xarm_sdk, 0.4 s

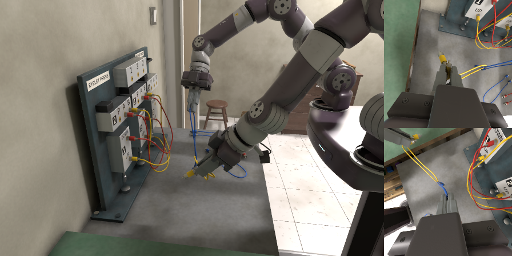R 549 -38 283, 11 54 -83, 98 -22 -2, 3. L 483 213 216, 62 -18 -76, -9 -98 17, 13. Base. Camera 430 777 592, 13 -90 -42, -99 -14 0
right.set_servo_cartesian([548.8, -37.6, 283.1, -178.9, -33.4, 76.8])
right.set_gripper_position(26)
left.set_servo_cartesian([482.9, 213.0, 215.5, 167.6, -38.8, 2.8])
left.set_gripper_position(114)
base.move(0.0, 0.0, 0.0)

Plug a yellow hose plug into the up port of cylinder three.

right.set_servo_cartesian([548.9, -37.6, 283.1, -178.9, -33.4, 76.7])
right.set_gripper_position(0)
left.set_servo_cartesian([482.9, 213.0, 215.6, 167.6, -38.8, 2.8])
left.set_gripper_position(0)
base.move(-0.1, 0.0, 0.0)
